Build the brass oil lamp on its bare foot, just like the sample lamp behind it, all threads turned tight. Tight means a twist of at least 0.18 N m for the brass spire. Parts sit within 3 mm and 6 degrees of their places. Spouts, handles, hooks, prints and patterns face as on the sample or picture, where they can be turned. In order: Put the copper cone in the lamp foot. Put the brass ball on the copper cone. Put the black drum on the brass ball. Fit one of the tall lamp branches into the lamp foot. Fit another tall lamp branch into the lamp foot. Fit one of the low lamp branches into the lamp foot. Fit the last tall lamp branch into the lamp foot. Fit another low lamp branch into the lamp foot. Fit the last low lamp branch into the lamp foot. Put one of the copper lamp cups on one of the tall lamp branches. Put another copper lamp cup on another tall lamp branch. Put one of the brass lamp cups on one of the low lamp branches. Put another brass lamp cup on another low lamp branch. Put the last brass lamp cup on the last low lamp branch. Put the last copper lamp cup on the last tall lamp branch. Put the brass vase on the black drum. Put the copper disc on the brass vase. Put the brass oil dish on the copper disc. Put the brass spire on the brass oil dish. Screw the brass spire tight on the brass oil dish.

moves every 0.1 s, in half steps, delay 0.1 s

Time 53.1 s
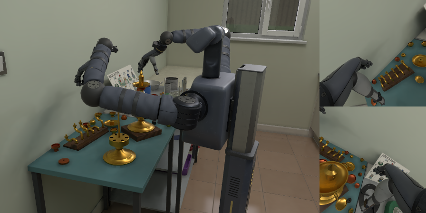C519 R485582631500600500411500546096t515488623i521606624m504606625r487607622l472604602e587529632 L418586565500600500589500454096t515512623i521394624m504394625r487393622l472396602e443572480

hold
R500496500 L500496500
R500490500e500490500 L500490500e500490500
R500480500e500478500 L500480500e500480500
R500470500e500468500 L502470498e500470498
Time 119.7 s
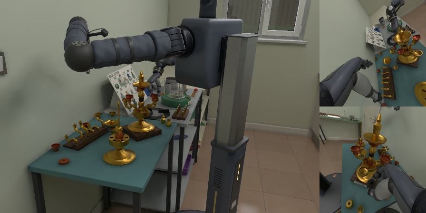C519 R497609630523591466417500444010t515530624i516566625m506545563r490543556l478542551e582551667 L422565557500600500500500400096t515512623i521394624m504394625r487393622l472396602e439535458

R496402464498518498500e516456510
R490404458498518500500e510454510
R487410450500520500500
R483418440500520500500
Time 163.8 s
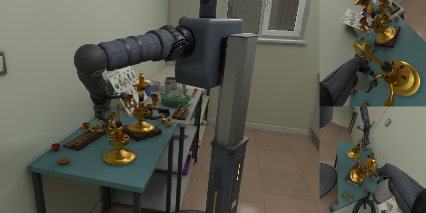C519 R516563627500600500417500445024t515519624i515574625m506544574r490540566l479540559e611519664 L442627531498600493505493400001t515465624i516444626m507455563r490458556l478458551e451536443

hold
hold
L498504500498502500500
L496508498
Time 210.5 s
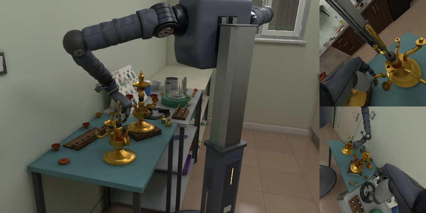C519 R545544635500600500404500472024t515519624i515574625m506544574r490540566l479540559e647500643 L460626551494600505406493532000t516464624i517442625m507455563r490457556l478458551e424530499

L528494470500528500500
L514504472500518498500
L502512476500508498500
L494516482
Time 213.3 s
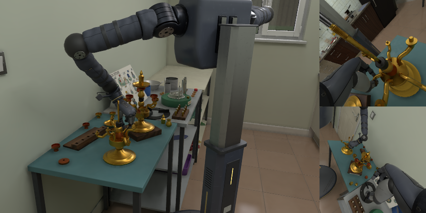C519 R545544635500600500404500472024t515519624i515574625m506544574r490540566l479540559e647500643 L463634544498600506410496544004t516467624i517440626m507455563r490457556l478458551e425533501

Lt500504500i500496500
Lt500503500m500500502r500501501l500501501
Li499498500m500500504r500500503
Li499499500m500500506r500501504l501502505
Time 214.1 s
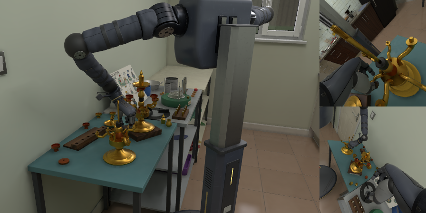C519 R545544635500600500404500472024t515519624i515574625m506544574r490540566l479540559e647500643 L463633544498600506410496544009t515470624i516436626m506457572r490460563l478461556e425532500

L494480518500492500500r500500502
L484486530502484498500m500500501r500500502
L472494540504476498500
L463500546504470498500r500499501
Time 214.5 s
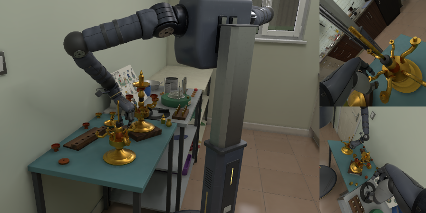C519 R545544635500600500404500472024t515519624i515574625m506544574r490540566l479540559e647500643 L460630550498600507406496534009t515471624i516436626m506457574r490460565l478461559e424531500

L458502544506468498500
L456504540508468498500
L454506531508468498500
L454508525508468498500
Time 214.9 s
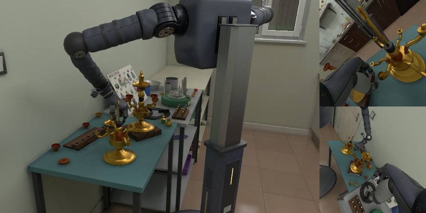C519 R545544635500600500404500472024t515519624i515574625m506544574r490540566l479540559e647500643 L449631560498599511400497508009t515471624i516436626m506457574r490460566l478461559e425532500

L460510514506472500500
L468508504504480500500
L484504500504490500500
hold
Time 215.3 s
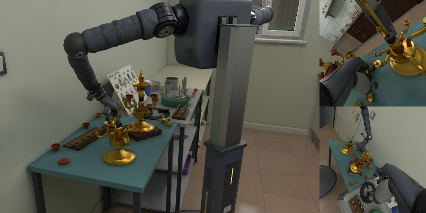C519 R545544635500600500404500472024t515519624i515574625m506544574r490540566l479540559e647500643 L444632561496599514400497495009t515471624i516436626m506457574r490460566l478461559e425532498

hold
L500498500
Li499499500
L500500500t500504501i500493501m500500504
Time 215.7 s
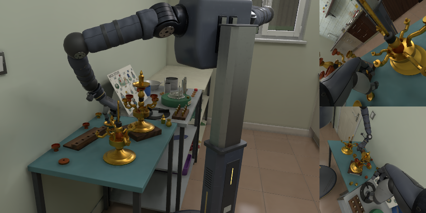C519 R545544635500600500404500472024t515519624i515574625m506544574r490540566l479540559e647500643 L444632561496599514400497495009t515471624i515436626m506457574r490460566l478461559e425532498

Lt500517503i500482502m499495523
Lt500530501i502470501m498472544
Lt500534497i506470498m499448543
Lt500525496i505479496m500446524
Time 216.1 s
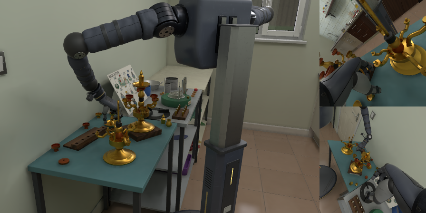C519 R545544635500600500404500472024t515519624i515574625m506544574r490540566l479540559e647500643 L444632561496599514400497495078t515504625i519403627m504418624r490460566l478461559e425532498

Li506490497m502468505
Lm502485500
hold
hold
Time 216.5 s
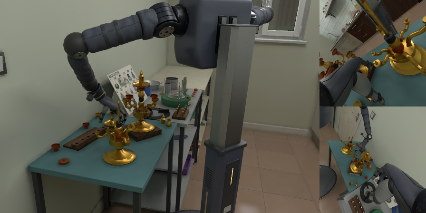C519 R545544635500600500404500472024t515519624i515574625m506544574r490540566l479540559e647500643 L444632561496599514400497495096t515512623i523399626m506395626r490460566l478461559e425532498

L488502496500492500500t500496501i500501499m500504499
L474506494502482500500t500488502i500509500m500511500
L460510490504472500500t500485501m500512500
L450512485504466500500t500488500m500512500
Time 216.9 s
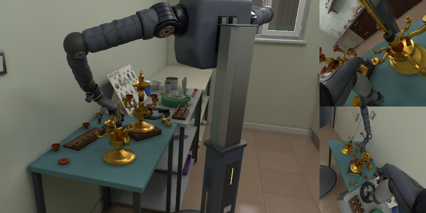C519 R545544635500600500404500472024t515519624i515574625m506544574r490540566l479540559e647500643 L437634559494599515402497480076t515499625i523408626m506406625r490460566l478461559e426531496

L446512483504464500500t500490500i500507499m500512500e502490484
L446512483506464500500t500490500i500509499m500511500
L446510487506464502500t500495500i500509500m500505500
L448512485504464502500t500497500m500503500
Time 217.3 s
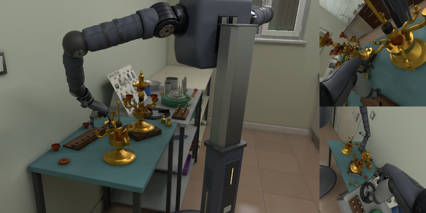C519 R545544635500600500404500472024t515519624i515574625m506544574r490540566l479540559e647499643 L427636557490598516409498458057t515489625i523417625m506417625r490460566l478461559e426530492

L448512485504464502500i500501500
L446512485506464502500t501493499i500503499m500505499r500500499l501500499
L448512485506464504500t500499500i500501500m500501500r499500500l501500500
L448512485504464504500t500493500i500504500m500504500r500500499l500500499
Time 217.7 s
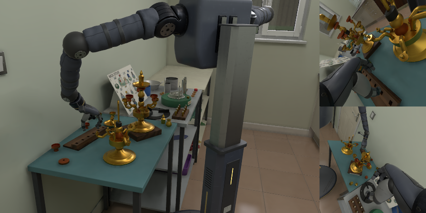C519 R545544635500600500404500472024t515519624i515574625m506544574r490540566l479540559e647499643 L415639553484597516424499435050t515485624i523420625m506421625r490460565l479461559e428531489

L448512487504464504500t500502500i500499500m500498500r500500501l500500501
L448512487504464502500t500502500e510514488
L448512487504464504500m500498500e512518486
L448512487502464504500e512518486
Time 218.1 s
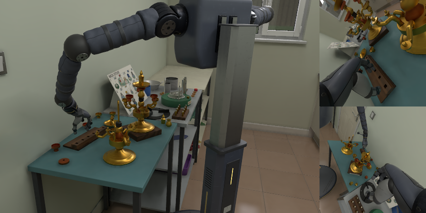C519 R545544635500600500404500472024t515519624i515574625m506544574r490540566l479540559e647499643 L404641551478597514444499417052t515487624i523419625m506419625r490460566l479461560e430534486

L448512487502464504500e510518490
L448512487504464504500e510520494
L448512487504464506500e512520494
L448512487502464506500e512522494
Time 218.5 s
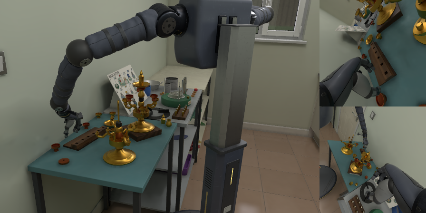C519 R545544635500600500404500472024t515519624i515574625m506544574r490540566l479540559e647499643 L391644547471595508472500404053t515487624i523419625m506419625r490460566l479461560e432538485

L448512487502464506500e512524496
L448512487502464506500e512526500
L450518487500466504500e512532508
L456526490500470504500
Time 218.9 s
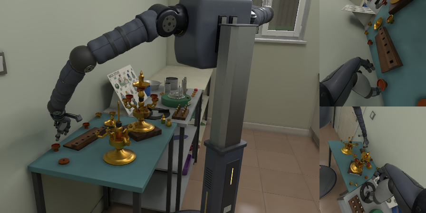C519 R545544635500600500404500472024t515519624i515574625m506544574r490540566l479540559e647499643 L381647544468595502495500400053t515487624i523419625m506419625r490460566l479461560e435544485

L470532494500480504500
L486530498500490502500
L496518500e512526508
L500506500
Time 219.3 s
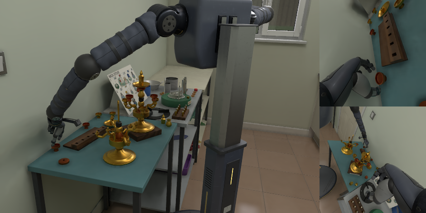C519 R545544635500600500404500472024t515519624i515574625m506544574r490540566l479540559e647499643 L376653544467594499505500400053t515487624i523419625m506419625r490460566l479461560e437551488

hold
hold
L500506502500500502500
L500514502
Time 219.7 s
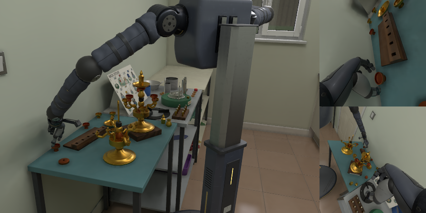C519 R545544635500600500404500472024t515519624i515574625m506544574r490540566l479540559e647500643 L377653544466594499505500400053t515487624i523419625m506419625r490460566l479461560e438552489

L500518502
L498518502
L500516500e514522510
L502514500
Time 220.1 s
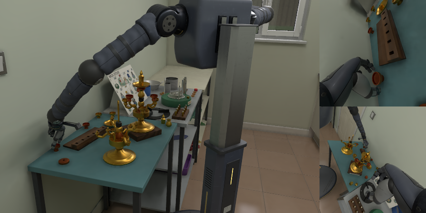C519 R545544635500600500404500472024t515519624i515574625m506544574r490540566l479540559e647499643 L376657544466594499505500400053t515487624i523419625m506419625r490460566l479461560e440556491

hold
L500504500
hold
Lt500494500i500505500m500505500
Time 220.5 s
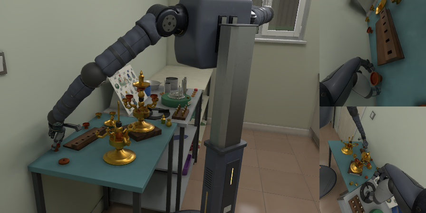C519 R545544635500600500404500472024t515519624i515574625m506544574r490540566l479540559e647499643 L377658544466594499505500400052t515487624i523419625m506420625r490460566l479461560e441558492

hold
Li500505500m500505500
Lt500496500i500504500m500505500
Lt500496500i500505500m500505500
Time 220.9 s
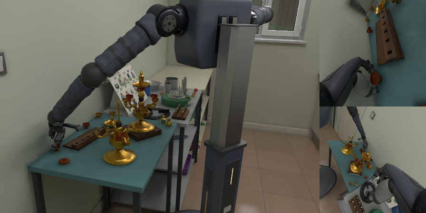C519 R545544635500600500404500472024t515519624i515574625m506544574r490540566l479540559e647499643 L377658544466594499505500400039t515480625i523426625m506427625r490460566l479461560e441558492

Lt500496500i500504500m500505500
Lt500501500i500504500m501500500
Lt500495499i500501500m500502499r500500499l500500499
Lt501489498i500503500m500504499r500500497l500500498
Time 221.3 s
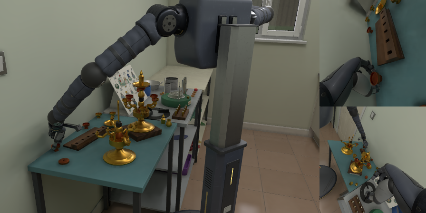C519 R545544635500600500404500472024t515519624i515574625m506544574r490540566l479540559e647499643 L377658544466594499505500400037t515480625i523428625m507428625r490460566l479461560e441558492

Lt501484497i500505499m499506498l501500497
Lr500500497
Lt501485497i499508498m500508498r500500497l501499497
Lt501486497r500500497
Lr500500497l500500498
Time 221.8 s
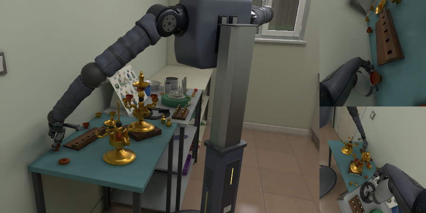C519 R545544635500600500404500472024t515519624i515574625m506544574r490540566l479540559e647499643 L377658544466594499505500400034t515478624i524429625m506429625r490460561l479460555e441558492

Lr500500497l500500498
L500490500
L500476500t501485497r500499498l500499498
L506462494e496472462
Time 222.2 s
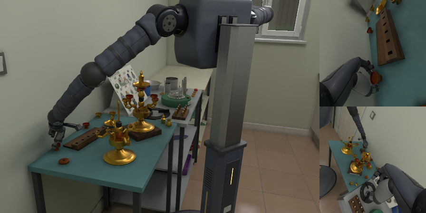C519 R545544635500600500404500472024t515519624i515574625m506544574r490540566l479540559e647499643 L377655544466594498505500400034t515478624i524429625m506429625r491459558l479460552e440555490

L520454490500502500500e499462446
L538446480500508502500r499499499l500499499
L562444471500514500500
L574448467502516500500
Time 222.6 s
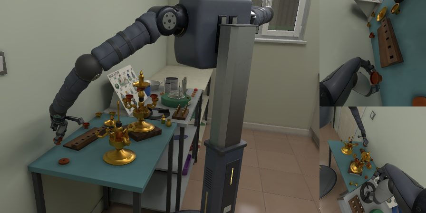C519 R545544635500600500404500471024t515519624i515574625m506544574r490540566l479540559e647500643 L385645540465594500499500400034t515478624i524429625m506429625r490458557l478459551e439544477

L576452469502516500500r500499499
L572454469500516500500
L570456469500516498500
L568458469500514498500e535460446
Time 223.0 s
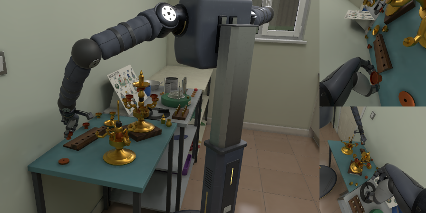C519 R545544635500600500404500471024t515519624i515574625m506544574r490540566l479540559e647500643 L400635534465594505488501401034t515478624i524429625m506429625r490458556l478459551e443531464

L562462471500512498500
L550468475500510500500
L544472478502510500500e534484464
L542472482502510498500e554504457
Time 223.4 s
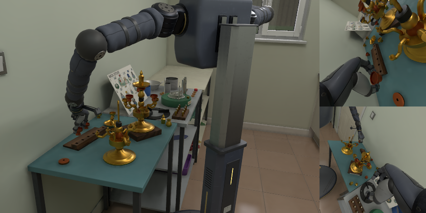C519 R545544635500600500404500471024t515519624i515574625m506544574r490540566l479540559e647499643 L412628529466594509479501402034t515478624i524429625m506429625r490458556l478459551e451526455

L552466477500512498500e595532443
L570456467500514500500e635548437
L582448457500516500500e655550446
L584444457500518500500e650546466
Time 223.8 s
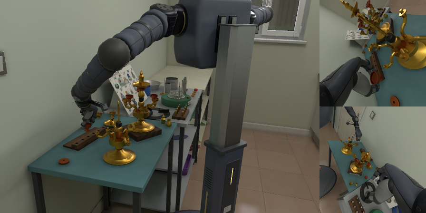C519 R545544635500600500404500471024t515519624i515574625m506544574r490540566l479540559e647499643 L428617521468594513468502405034t515478624i524429625m506429625r490458556l478459551e477534443

L582446463500518500500e640538482
L578450467500518500500e630532495
L568464473500516500500e604524505
L554482479500514500500e574516509
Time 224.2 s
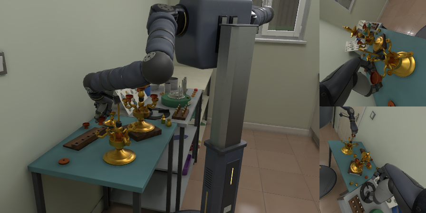C519 R545544635500600500404500471024t515519624i515574625m506544574r490540566l479540559e647500643 L443608515469594516458502409034t515478624i524429625m506429625r490458556l478459551e504540441

L534500486e544514510
L514518494502504498500e522522512
L504520500e508522512
hold
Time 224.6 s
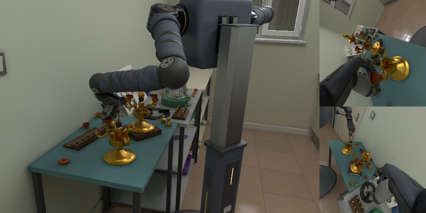C519 R545544635500600500404500472024t515519624i515574625m506544574r490540566l479540559e647499643 L448610513470594518455503411034t515478624i524429625m506429625r490458556l478459551e511544443

L500502502
hold
hold
L500500500498500500500
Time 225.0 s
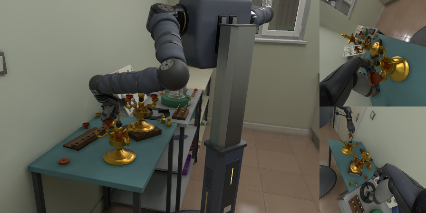C519 R545544635500600500404500472024t515519624i515574625m506544574r490540566l479540559e647499643 L448610513470594518455502411034t515478624i524429625m506429625r490458556l478459551e511544443

L498502498498500498500e500512506
L498506498498500498500e504520510
L498508500e508522512
L500510500e508522514
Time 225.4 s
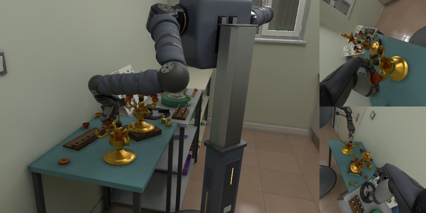C519 R545544635500600500404500472024t515519624i515574625m506544574r490540566l479540559e647500643 L447612513471594517455502411034t515478624i524429625m506429625r490458556l478459551e512548445

L502512500e510522516
L502512500e510522516
L500510500e508522516
L500508502e506516510
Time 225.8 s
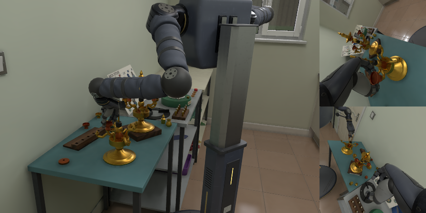C519 R545544635500600500404500472024t515519624i515574625m506544574r490540566l479540559e647499643 L447614513471594517455502411034t515478624i524429625m506429625r490458556l478459551e514552448

Le502508506
L500500500
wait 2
Lt502486497
Lt501493499i499503499m500503499
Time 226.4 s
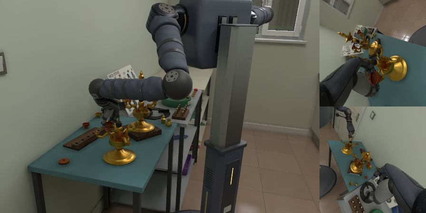C519 R545544635500600500404500472024t515519624i515574625m506544574r490540566l479540559e647500643 L447614513471594517455502411034t515478624i524429625m506429625r490458556l478459551e515553449

Lt499500500i500499500m500499500
Lt499502500i500498500m500498500
Lt500503500i500497500m500497500
Lt500503500i500496500m500496500
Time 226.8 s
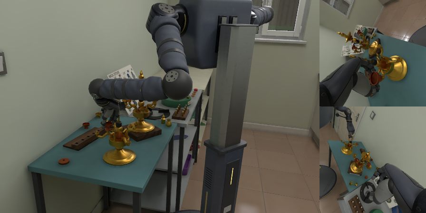C519 R545544635500600500404500472024t515519624i515574625m506544574r490540566l479540559e647500643 L447614513471594517455502411039t515481625i524426625m506427625r490458556l478459551e515553449

Lt500506500i500495500m500494500r500501502l500501502
Lt500504500r500503503l501503503
Lr500502506l500502505
Li500499500r500501504
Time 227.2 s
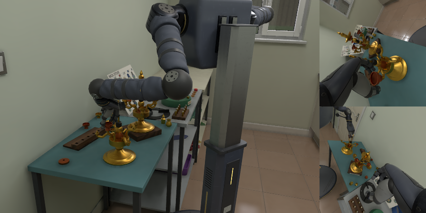C519 R545544635500600500404500472024t515519624i515574625m506544574r490540566l479540559e647500643 L447614513471594517455502411049t515485625i524422625m507421625r490460560l478461554e515553449

Lr500500503l501500503
L500492500r500500502l501500502e504504504
L500480500r500500502e510514512
L492474510500496498500r500500502l500500502e504530522
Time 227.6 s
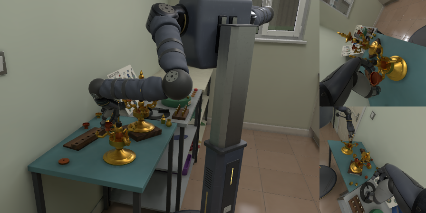C519 R545544635500600500404500472024t515519624i515574625m506544574r490540566l479540559e647499643 L447613513471594517455502411050t515486625i524421625m507421625r490460563l479461558e516555450

L478476528498490494500r500500502e486544530
L461482546496482492500e462546532
L447490557494478490500e440542527
L439494567494474488500
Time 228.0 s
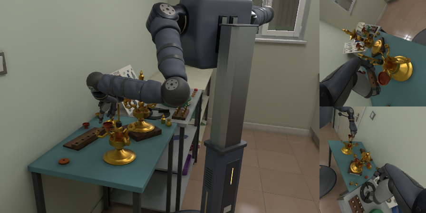C519 R545543635500600500404500472024t515519624i515574625m506544574r490540566l479540559e647499643 L442609520474596512463502407050t515486625i524421625m507421625r490460565l479461559e508564456

L435492573496472488500
L433492575496470488500e408524531
L433492575496468488500
L433490575498468486500
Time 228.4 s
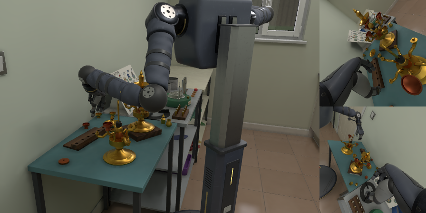C519 R545544635500600500404500472024t515519624i515574625m506544574r490540566l479540559e647499643 L428608535481598504484501401050t515486625i524421625m507421625r490460566l479461559e489570463

L433490575500470486500
L431492575500470488500
L431492575500470488500
L437492571502472488500e437514573
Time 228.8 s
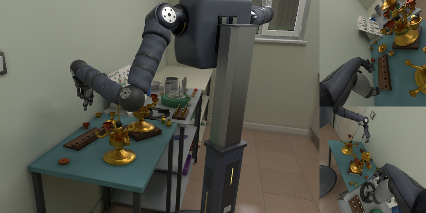C519 R545544635500600500404500472024t515519624i515574625m506544574r490540566l479540559e647499643 L412606553493600499509500400050t515486625i524421625m507421625r490460566l479461559e471574477

L441492565502474488500e449512571
L453494551502478490500
L468496536502484494500
L484498520
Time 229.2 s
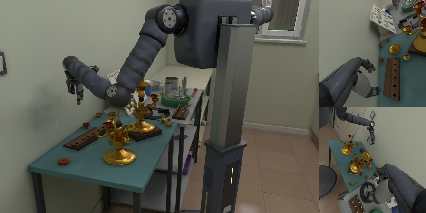C519 R545544635500600500404500472024t515519624i515574625m506544574r490540566l479540559e647499643 L402605564500600500524500403050t515486625i524421625m507421625r490460566l479461559e462575489

hold
hold
hold
hold
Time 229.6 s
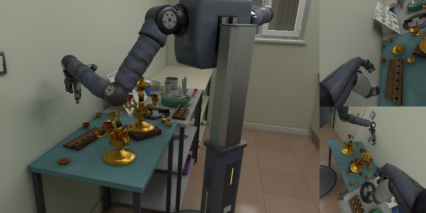C519 R545544635500600500404500472024t515519624i515574625m506544574r490540566l479540559e647499643 L401604565500600500526500403050t515486625i524421625m507421625r490460566l479461559e461575490

Le492490486
Le480472468
Le470458456
Le466452456
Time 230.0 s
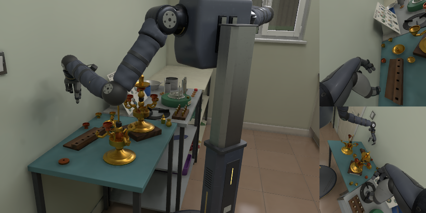C519 R545544635500600500404500472024t515519624i515574625m506544574r490540566l479540559e647499643 L401604565500600500526500403050t515486625i524421625m507421625r490460566l479461559e457570485

Le466450460
L500500500500498500500e474458470
Le486478486
hold
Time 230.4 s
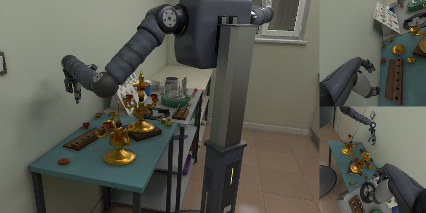C519 R545544635500600500404500472024t515519624i515574625m506544574r490540566l479540559e647500643 L401605565500600500526500404050t515486625i524421625m507421625r490460566l479461559e452562478

hold
hold
hold
B500500497
B500500485
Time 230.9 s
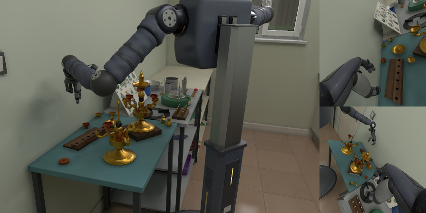C519 R546544635500600500404500472024t515519624i515574625m506544574r490540566l479540559e647500643 L401605566500600500526500403050t515486625i524421625m507421625r490460566l479461559e452562478

B500500468
L502498502 B500500451
R506500502 L504498504500502500500 B500500440
L504498504 B500500434
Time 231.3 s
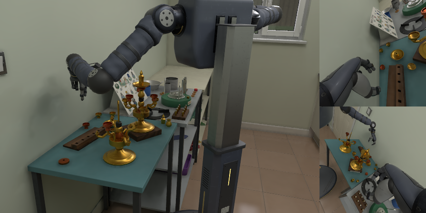C519 R561544636500600500401500487024t515519624i515574625m506544574r490540566l479540559e660500631 L408605590500600500510500401050t515486625i524421625m507421625r490460566l479461559e446562493

B500500433
R500500498 B500500437
B500500447
B500500461
